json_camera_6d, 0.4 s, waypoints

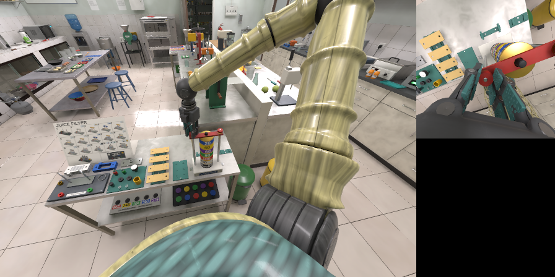R -84 -32 718, 1 72 69, 88 33 -35, 25. Base. Head -41 44. Camera 803, 0 -72 -69
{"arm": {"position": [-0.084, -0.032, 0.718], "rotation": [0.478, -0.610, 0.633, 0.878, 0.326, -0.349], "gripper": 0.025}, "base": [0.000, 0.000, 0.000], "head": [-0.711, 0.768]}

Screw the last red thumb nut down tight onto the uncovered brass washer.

{"arm": {"position": [-0.085, -0.032, 0.718], "rotation": [0.979, -0.146, 0.144, 0.205, 0.681, -0.703], "gripper": 0.000}, "base": [0.000, 0.000, 0.000], "head": [-0.710, 0.768]}
